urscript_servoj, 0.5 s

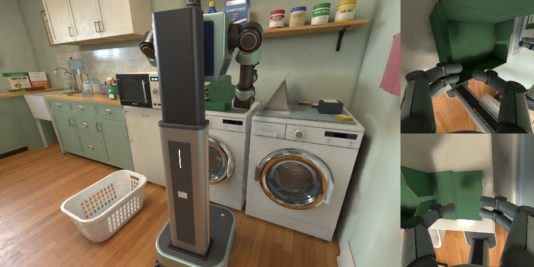R joints 22 -6 96 5 -100 105, 578 -161 906, 29 19 -94, -18 -95 -25, 39, tips 0 -29 130, 12 28 131, -12 28 130. L joints 44 6 59 41 -106 80, 614 151 940, -6 -58 -81, -26 -77 58, 19, tips 0 17 130, 12 -16 130, -12 -22 134. Torso joints 745. Base. Camera -799 -339 1195, 87 34 -35, 35 -94 -3
servoj([0.3761, -0.1039, 1.6707, 0.0880, -1.7447, 1.8398]) # right
rq_move(175) # right
set_thumb([0.000, -0.029, 0.130]) # right
set_index([0.012, 0.028, 0.131]) # right
set_middle([-0.012, 0.028, 0.130]) # right
servoj([0.7749, 0.0988, 1.0256, 0.7197, -1.8515, 1.4011]) # left
rq_move(217) # left
set_thumb([0.000, 0.017, 0.130]) # left
set_index([0.012, -0.016, 0.130]) # left
set_middle([-0.012, -0.022, 0.134]) # left
set_torso([0.745])
set_base([0.000, 0.000, 0.0000])

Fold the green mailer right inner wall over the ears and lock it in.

servoj([0.3508, -0.1176, 1.6828, 0.0266, -1.7536, 1.8281]) # right
servoj([0.7686, 0.1010, 1.0250, 0.7313, -1.8467, 1.4000]) # left
rq_move(204) # left
set_index([0.012, -0.017, 0.131]) # left
set_middle([-0.012, -0.033, 0.138]) # left
set_base([0.000, 0.000, 0.0003])
